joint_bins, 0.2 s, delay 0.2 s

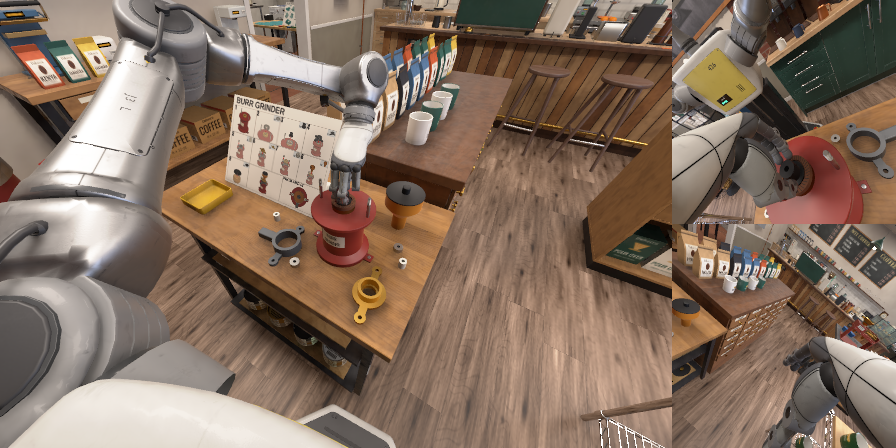R joints 16 107 31 108 -75 94 -150, 407 -389 444, 0 0 -100, 100 0 0, 104, tips 9 -10 133, 25 112 135, 7 113 135, -11 113 131. L joints 101 57 -107 81 -40 97 43, 543 205 197, 0 -2 -100, 98 17 0, 30, tips 15 -28 134, 26 -73 136, 7 -74 135, -11 -43 71. Torso joints 645. Base. Head 25 45. Camera 129 33 545, 64 30 -71, 42 -91 0

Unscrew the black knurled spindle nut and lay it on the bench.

128 128 128 128 128 128 128 255 128 128 128 128 128 128 128 128 128 128 128 128 151 117 108 144 99 125 57 74 128 128 128 128 128 128 128 128 128 128 128 128 128 128 128 128 128 128
